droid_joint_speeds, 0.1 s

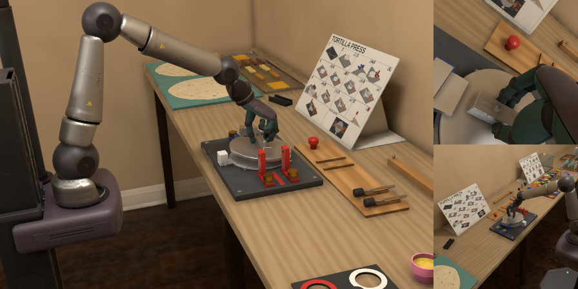R joints -26 22 -22 98 5 31 9, 579 80 75, -10 2 -99, 99 -7 -11, 20, tips 14 27 124, 24 62 126, 7 63 126, -10 43 56, -22 42 50. Torso joints 580. Base. Camera 122 -1322 682, 21 90 -39, 96 -25 -7

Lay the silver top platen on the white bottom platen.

[-0.06, -0.06, -0.02, 0.25, -0.05, -0.43, 0.03, 0.94, 0.000, 0.000, 0.000, 0.000, 0.000, 0.000, 0.000, 0.000, 0.000, 0.000, 0.000, 0.000, 0.000, 0.000, 0.000, 0.000, 0.000, 0.000, 0.00]
